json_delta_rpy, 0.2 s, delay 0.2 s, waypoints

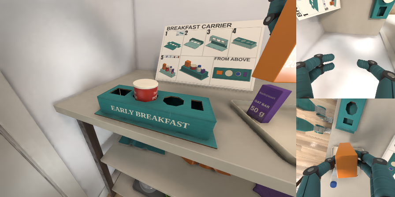R 416 -118 199, 2 2 -100, 95 30 2, 32, tips 0 -24 145, 12 25 146, -12 24 146. L 567 192 435, 21 54 -82, -98 12 -17, 49, tips 0 34 131, 12 -32 132, -12 -33 132. Base. Head 20 28. Camera 188 31 170, 83 30 -47, 34 -94 0

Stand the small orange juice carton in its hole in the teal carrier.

{"right": {"position": {"x": 0.4, "y": 122.6, "z": 6.3}, "rotation": {"roll": 0.4, "pitch": -0.1, "yaw": -9.3}, "grip": 0.14, "thumb": {"thumb_x": 0.0, "thumb_y": 26.9, "thumb_z": -11.0}, "index": {"index_x": 0.0, "index_y": -21.7, "index_z": -8.0}, "middle": {"middle_x": 0.0, "middle_y": -22.0, "middle_z": -7.2}}, "left": {"position": {"x": 0.0, "y": 0.2, "z": 0.1}, "rotation": {"roll": -0.4, "pitch": -0.2, "yaw": 0.0}, "grip": 0.40, "thumb": {"thumb_x": 0.0, "thumb_y": -0.5, "thumb_z": 1.3}, "index": {"index_x": 0.0, "index_y": -0.2, "index_z": -0.4}, "middle": {"middle_x": 0.0, "middle_y": -0.3, "middle_z": -0.6}}, "base": {"forward": 0.0, "left": -0.2, "turn_left": 0.0}, "head": {"pan": 0.2, "tilt": 0.0}}
